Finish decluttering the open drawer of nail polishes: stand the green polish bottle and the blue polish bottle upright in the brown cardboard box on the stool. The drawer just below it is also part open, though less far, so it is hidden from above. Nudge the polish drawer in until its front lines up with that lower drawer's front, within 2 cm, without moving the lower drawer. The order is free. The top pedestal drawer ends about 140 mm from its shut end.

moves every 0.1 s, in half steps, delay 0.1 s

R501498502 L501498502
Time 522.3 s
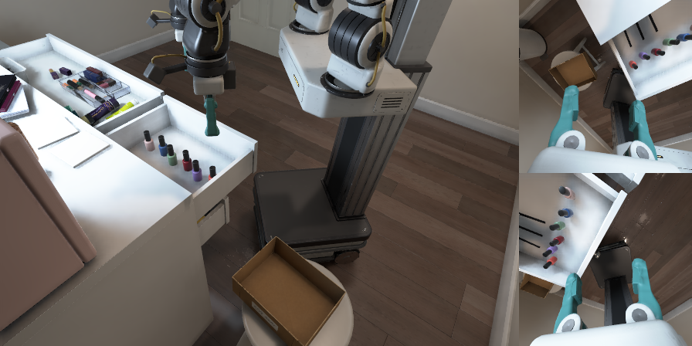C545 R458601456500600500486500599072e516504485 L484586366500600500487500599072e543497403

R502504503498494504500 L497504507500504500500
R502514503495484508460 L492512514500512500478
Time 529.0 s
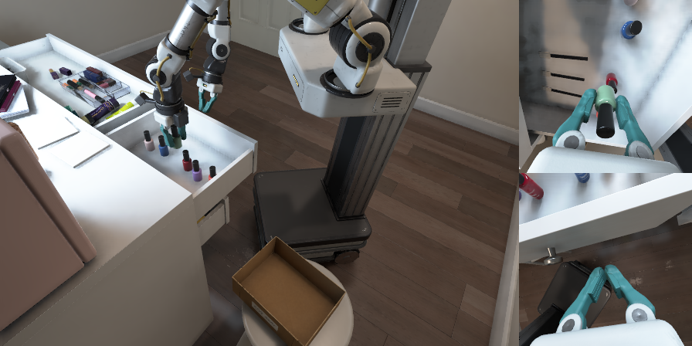C545 R463647465475591466420500561000e490526504 L456633406499600500560501580025e507521403

L582482419
L584486418
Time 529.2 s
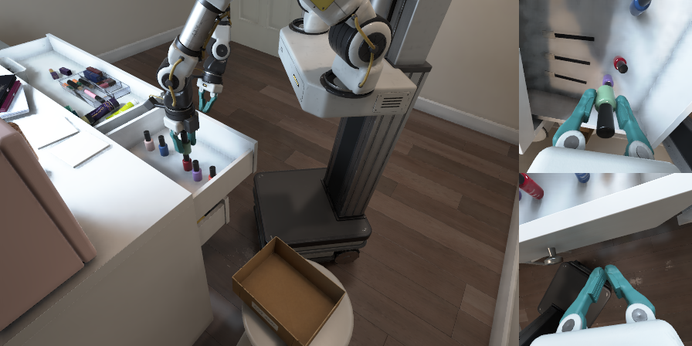C545 R463647465475591466420500561000e490526504 L464632398499600500560501580025e511516399

L582492419
L584496418
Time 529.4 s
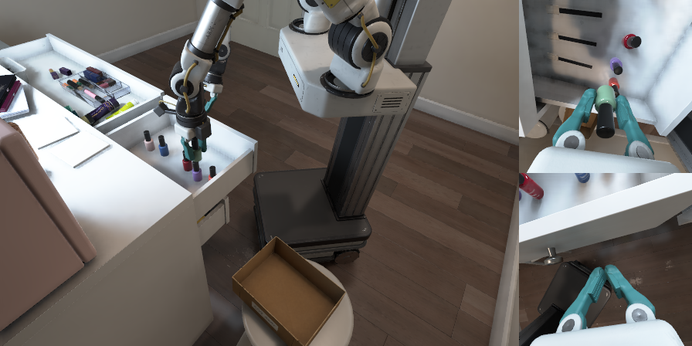C545 R463647465475591466420500561000e490526504 L470631392499600500560501580025e514515397

L584502418
L582510419
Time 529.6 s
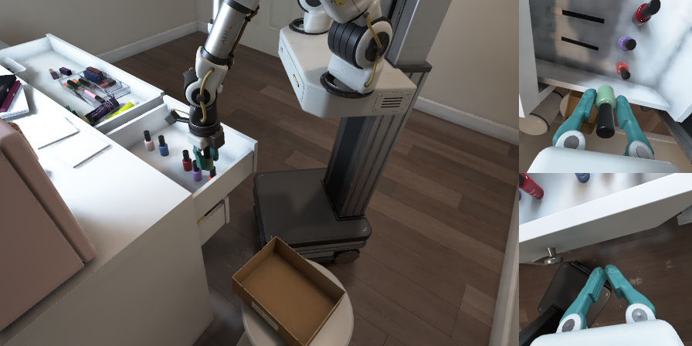C545 R463647465475591466420500561000e490526504 L481631382499600500560500580025e520511391

L580518421
L580522421
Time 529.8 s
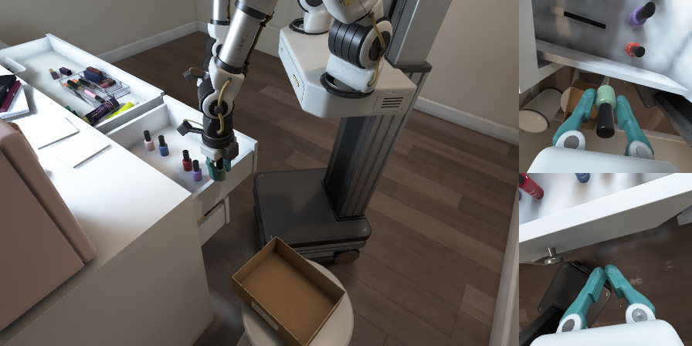C545 R463647465475591466420500561000e490526504 L489633374500600500560500580025e523511386

L581526422
L580530423
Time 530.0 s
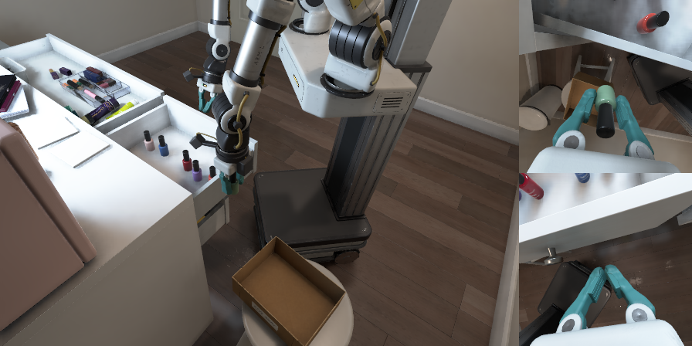C545 R463647465475591466420500561000e490526504 L497636366500600500560500580025e526512380

L580532423
L580532423500500500500
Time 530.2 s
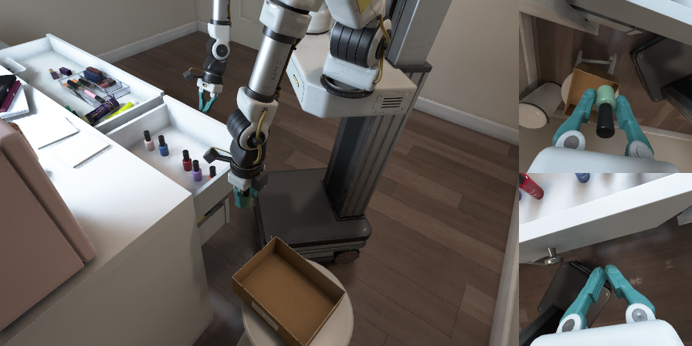C545 R463647465475591466420500561000e490526504 L503638360500600500560500580025e528514378

L576536425
L573544427
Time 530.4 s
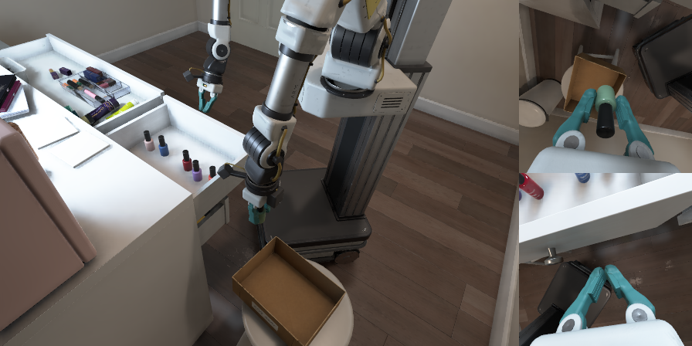C545 R463647465474591466420500561000e490526504 L512643350500600501561500580025e534518368

L569556432
L566566436
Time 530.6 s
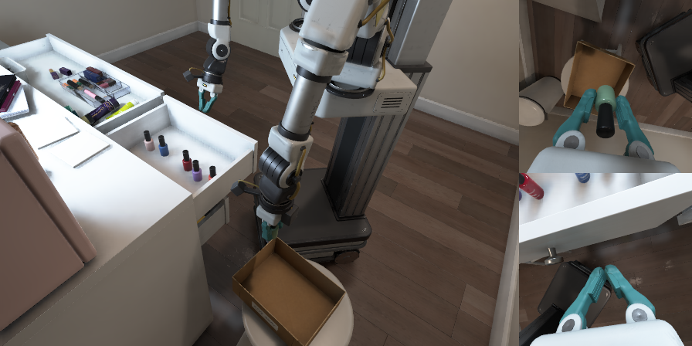C545 R463647465474591466420500561000e490526504 L518647345500600501561499580025e536520365

L558576446
L551584453
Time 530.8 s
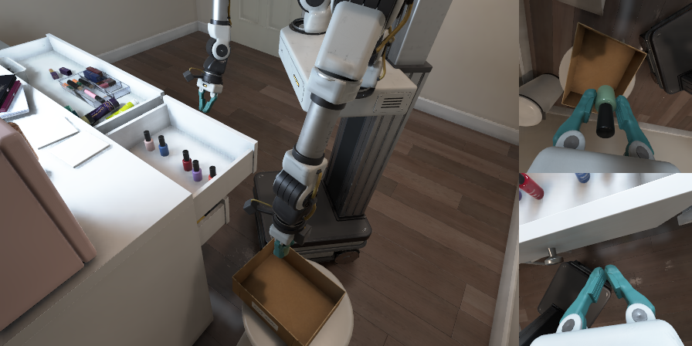C545 R463647465474591466420500561000e490526504 L526657337500600501561499580025e541530356

L540594462
L531600470
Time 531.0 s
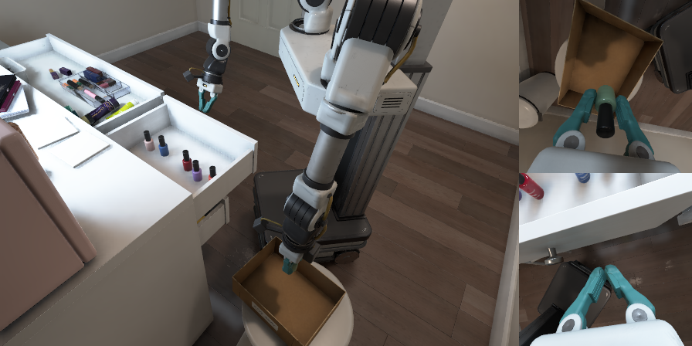C545 R463647465474591466420500561000e490526504 L529664334500600501561499580025e543535354

L521606480
L512606488
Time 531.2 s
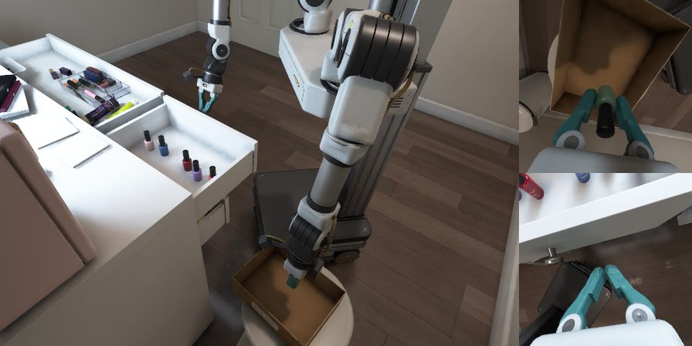C545 R463647465474591466420500561000e490526504 L532674331500600501561499580025e544544349

L507598496
L502584499
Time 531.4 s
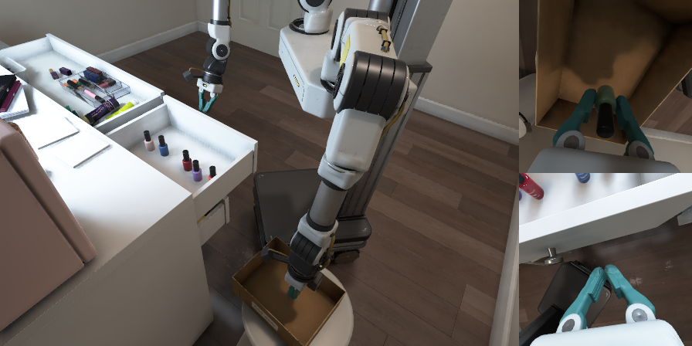C545 R463647465474591466420500561000e490526504 L533685330500600501561499580025e544555347

L498560501
L497540502
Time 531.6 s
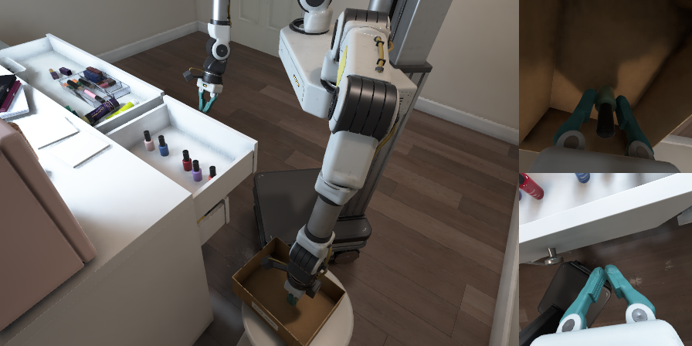C545 R463647465474591466420500561000e490526504 L533695330500600501560499580025e544567347

L498522501
L500512500
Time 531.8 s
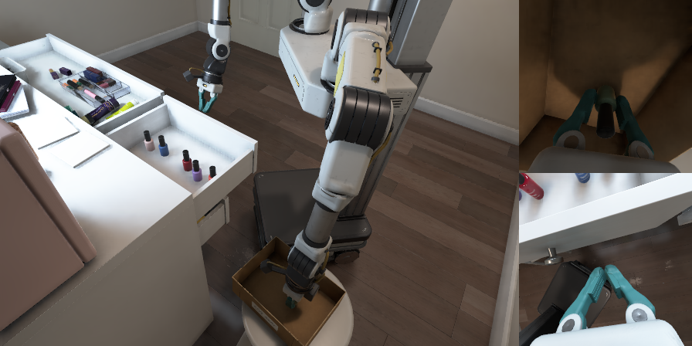C545 R463647465474591466420500561000e490526504 L533698330500600500561500580025e544570348

L500506500
hold
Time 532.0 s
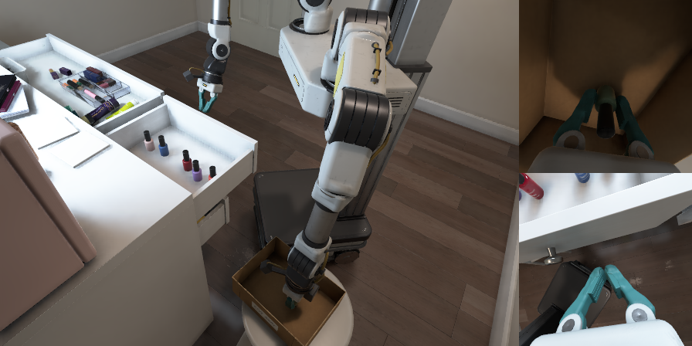C545 R463647465474591466420500561000e490526504 L533698330500600500561500580025e544570348

hold
L500506500500500500524
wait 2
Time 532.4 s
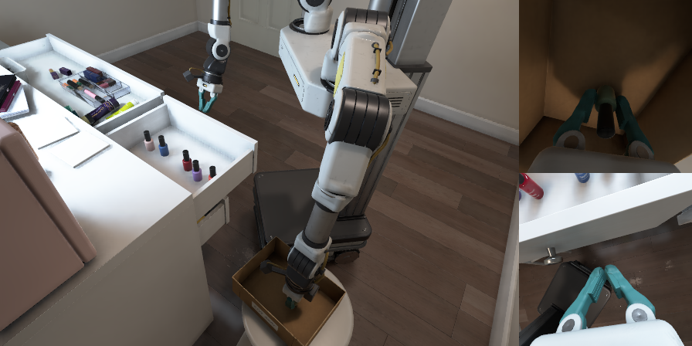C545 R463647465474591466420500561000e490526504 L533698330500600500561500580025e544570348

hold
hold
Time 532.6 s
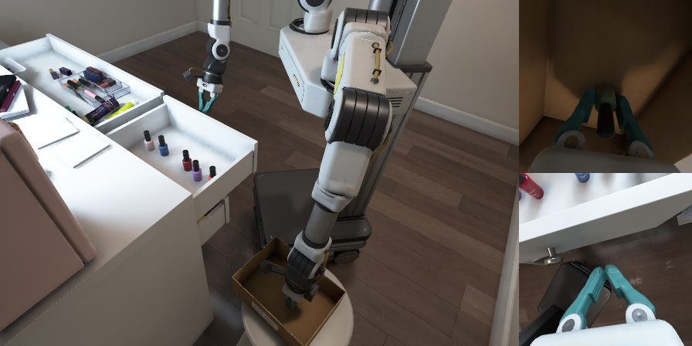C545 R463647465474591466420500561000e490526504 L533698330500600500561500580030e544571348

hold
L499496503
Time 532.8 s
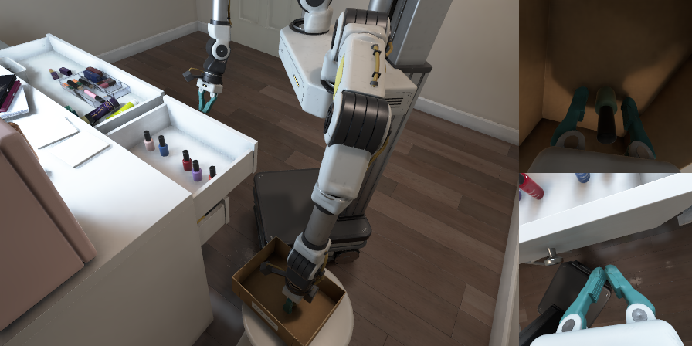C545 R463647465475591466420500561000e490526504 L533699330500600501561500580049e544571348

hold
L501490502
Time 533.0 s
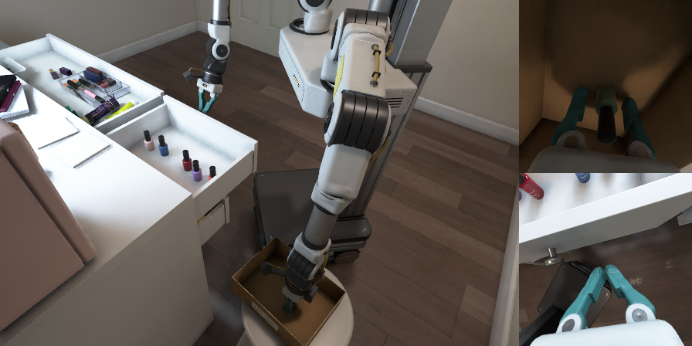C545 R463647465474591466420500561000e490526504 L533699330500600500561500580049e544571348

L501478502
L500452500
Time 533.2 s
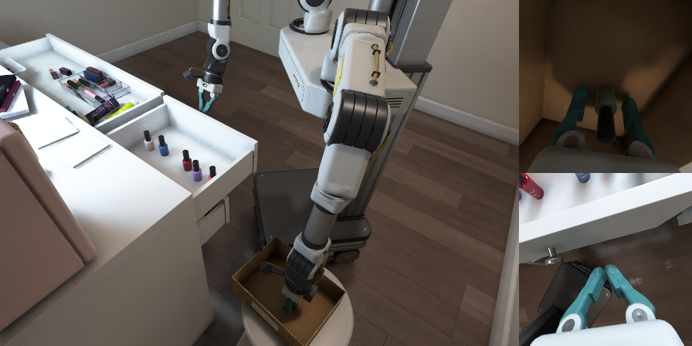C545 R463647465474591466420500561000e490526504 L533698330500600500561500580049e544569347

L500422500
L499400503
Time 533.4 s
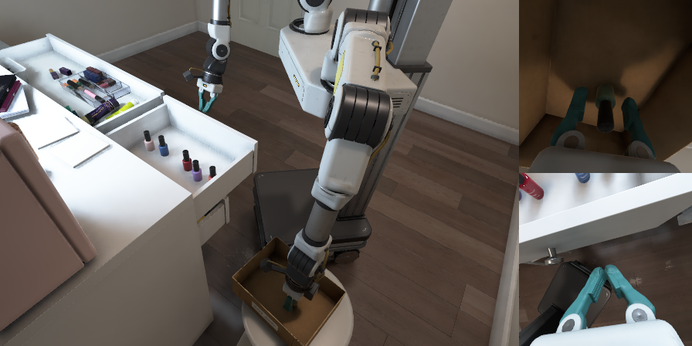C545 R463647465474591466420500561000e490526504 L533692330500600500561500580049e544562347

L495388508
L488384514
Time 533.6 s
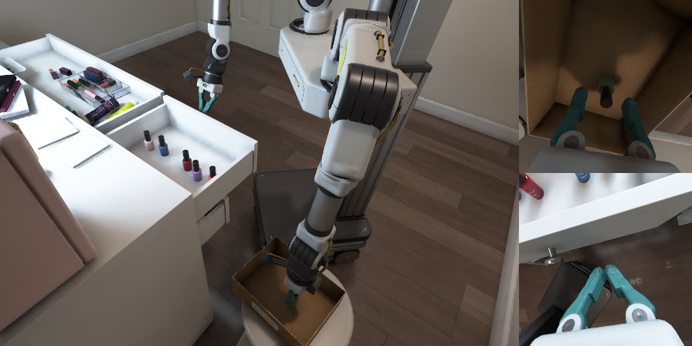C545 R463647465474591466420500561000e490526504 L533682330500600500560500580049e544551348

L480388521
L470392532
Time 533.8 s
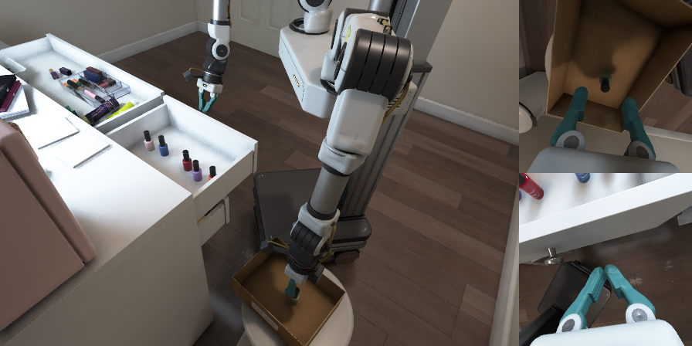C545 R463647465475591466420500561000e490526504 L531670331500600500560500580049e543540351

L459400544
L449410555
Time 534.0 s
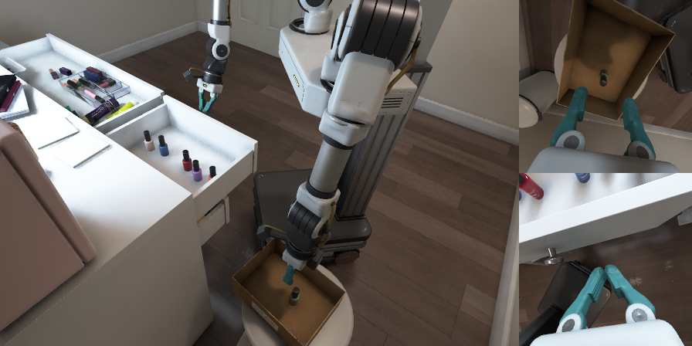C545 R463647465475591466420500561000e490526504 L529662334500600499560501580049e543535353

L441422561
L435432570
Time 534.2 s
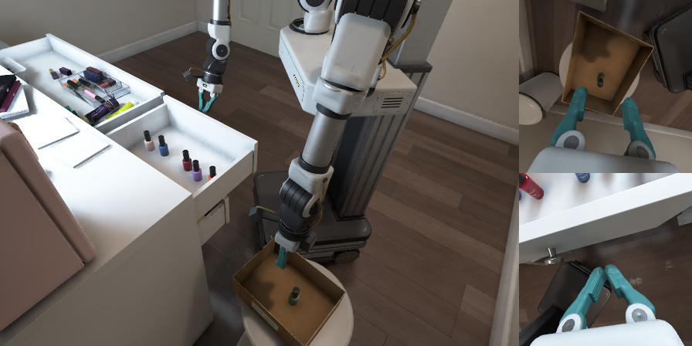C545 R463647465474591466420500561000e490526504 L524653339500600500560501580049e541527358

L429444576
L424452579
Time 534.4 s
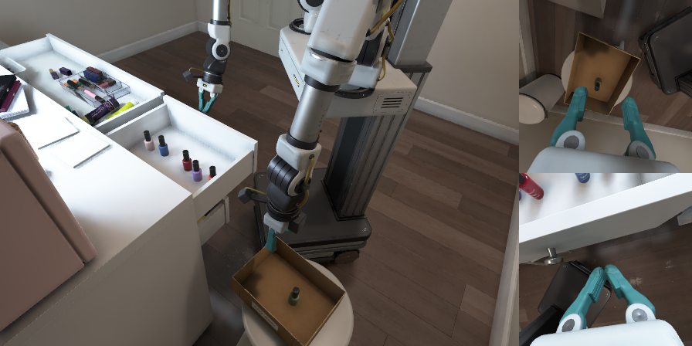C545 R463647465474591466420500561000e490526504 L518646345500600500560500580049e537521364

L421460581
L421464581
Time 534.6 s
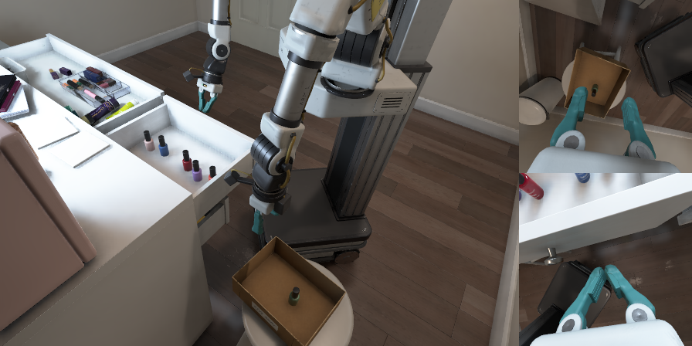C545 R463647465475591466420500561000e490526504 L508640355500600500560500580049e531515374

L422466583
L422466583
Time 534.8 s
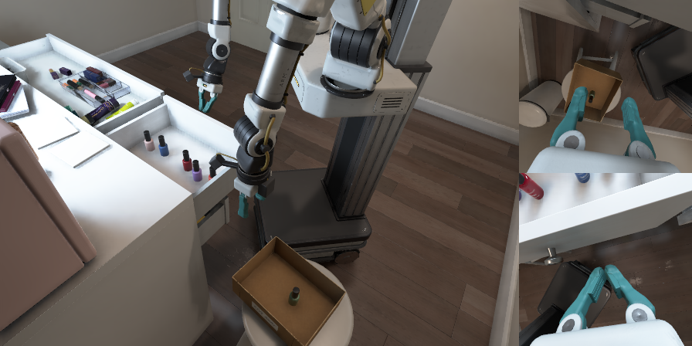C545 R463647465475591466420500561000e490526504 L500637363500600500560500580049e527513379

L422468583
L422474580
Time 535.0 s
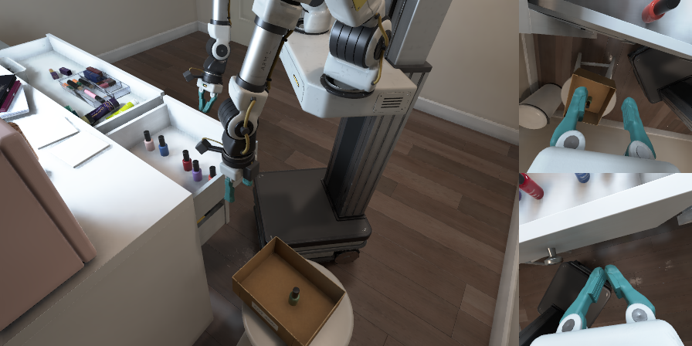C545 R463647465474591466420500561000e490526504 L494634369500600500560500580049e526512382

L421478581
L419484582
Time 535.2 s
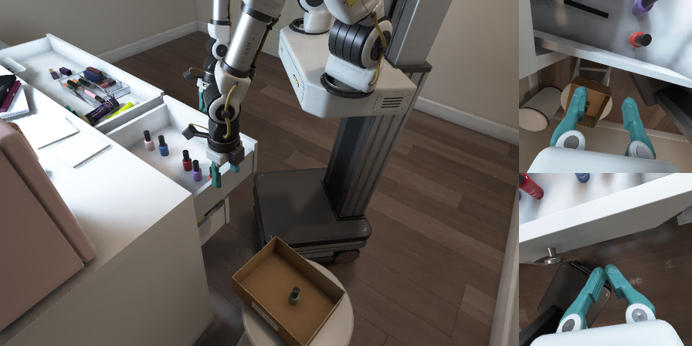C545 R463647465474591466420500561000e490526504 L484631379500600500560500580049e521511390

L418490585
L420496584
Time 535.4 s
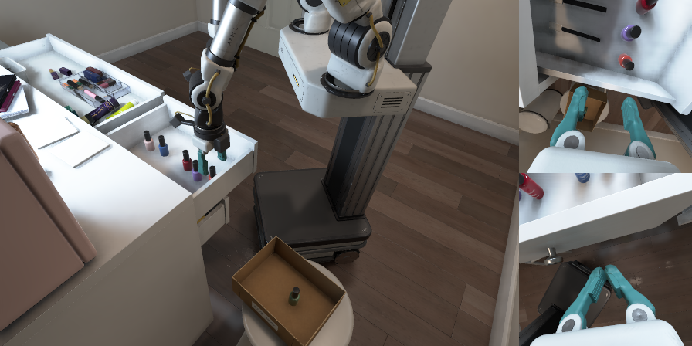C545 R463647465474591466420500561000e490526504 L478630385500600500560500580049e519512392

L422502583
L420506584
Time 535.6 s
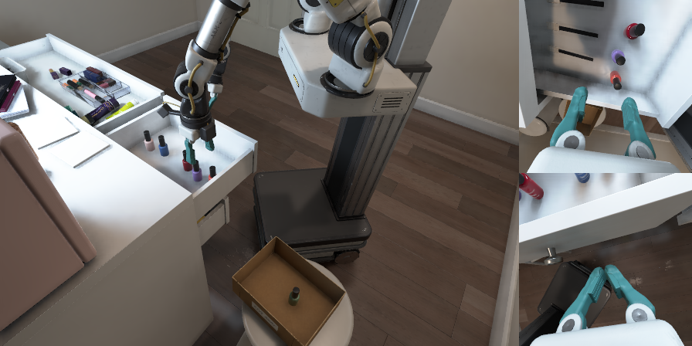C545 R463647465474591466420500561000e490526504 L467630395500600500560500580049e513515398

L420506584
L421506581
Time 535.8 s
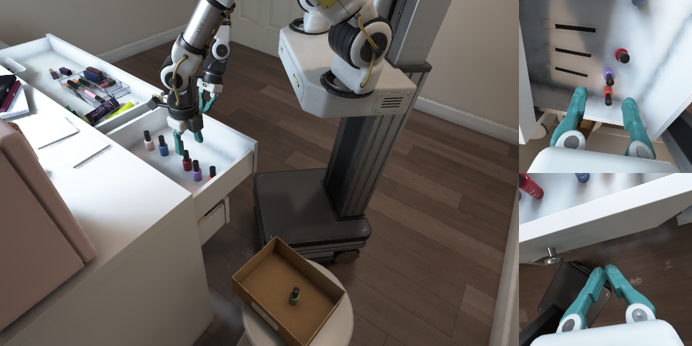C545 R463647465474591466420500561000e490526504 L461630402500600500561500580049e510517400

L420508584
L422512580
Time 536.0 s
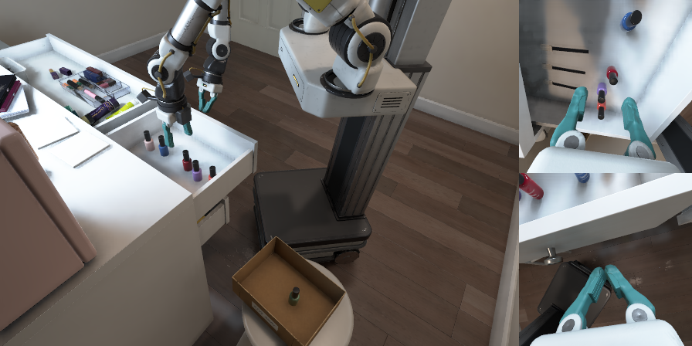C545 R463647465474591466420500561000e490526504 L453631410501600500561499580049e506521404

L426516575
L440518560
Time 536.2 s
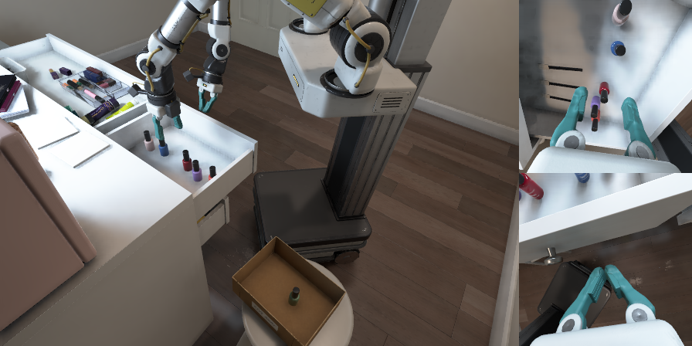C545 R463647465474591466420500561000e490526504 L443633420501600500560499580049e499530410

L464522536
L484518517
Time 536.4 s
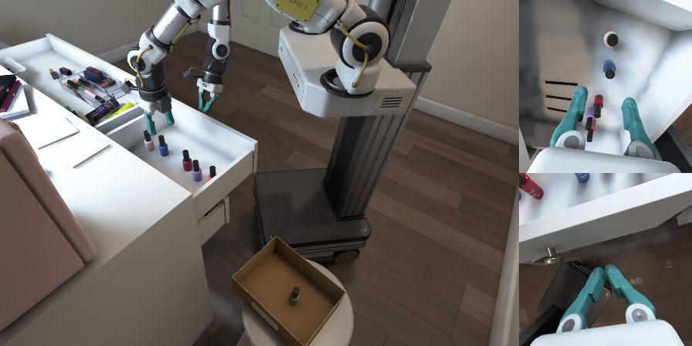C545 R463647465474591466420500561000e490526504 L438634425501600500561499580049e498533412

L495510503
hold
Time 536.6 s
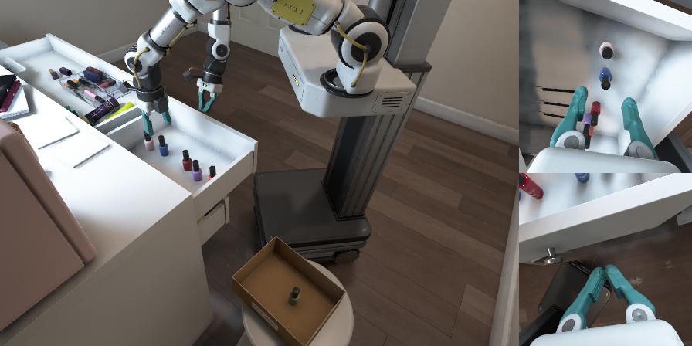C545 R463647465474591466420500561000e490526504 L436637427501600500561500580049e496536414

hold
hold
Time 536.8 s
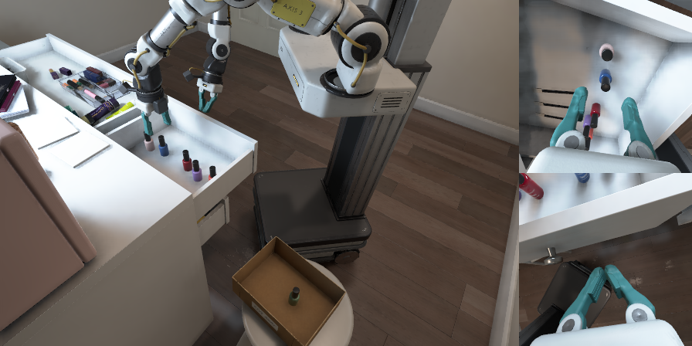C545 R463647465474591466420500561000e490526504 L436637427500600500561500580049e496536414

L502510499
L503526501
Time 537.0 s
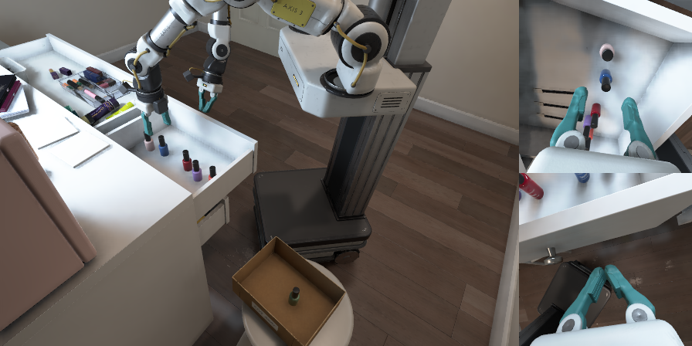C545 R463647465474591466420500561000e490526504 L436638427500600500561500580049e496537414

L501550502
L500568500
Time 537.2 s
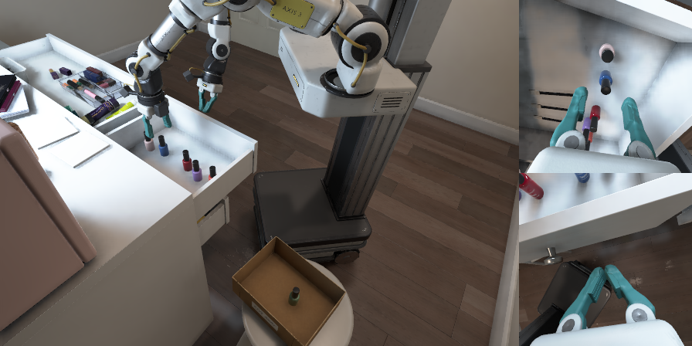C545 R463647465474591466420500561000e490526504 L436642427500600500561500580049e495540414

L500574500
L503566501
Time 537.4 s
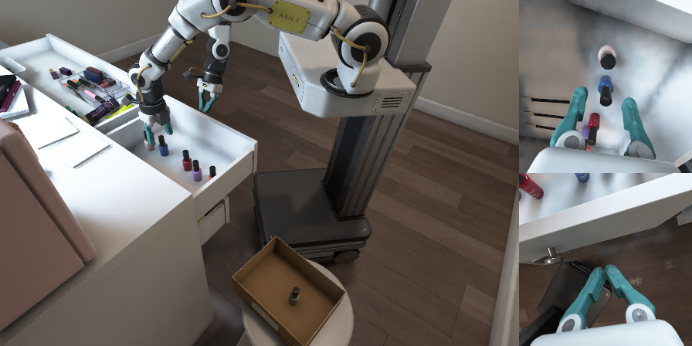C545 R463647465474591466420500561000e490526504 L436650427501600500560499580049e493546414

L503548501499500503500
L502532499
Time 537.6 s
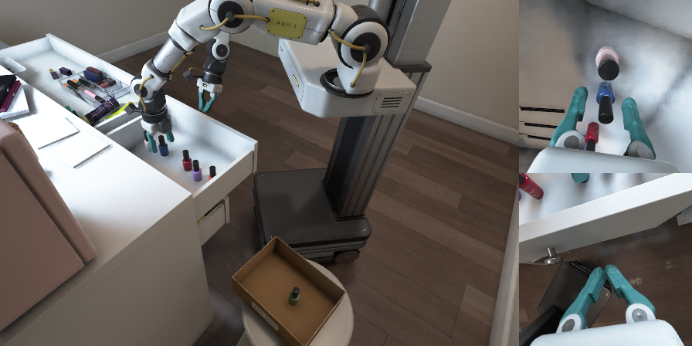C545 R463647465474591466420500561000e490526504 L436655428500600500561499580049e493549415

L500514500
L502504499
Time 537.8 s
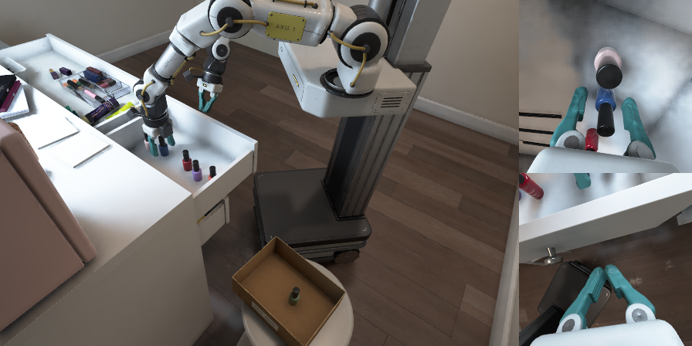C545 R463647465474591466420500561000e490526504 L436658428500600500560500580049e492552415

hold
L502498499500500500460
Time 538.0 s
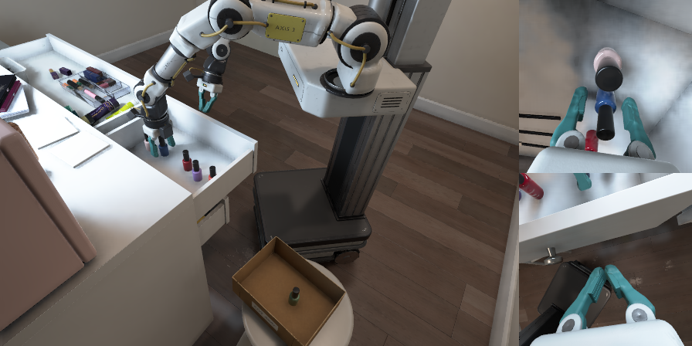C545 R463647465475591466420500561000e490526504 L436658428500600500560500580049e492552415

L502498499500500500460
L503498501500500500460
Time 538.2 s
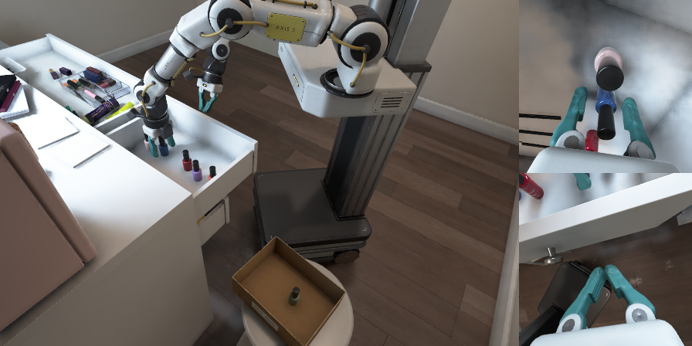C545 R463647465474591466420500561000e490526504 L436658427500600500560500580049e492552415

L502498499500500500460
L500498500500500500474
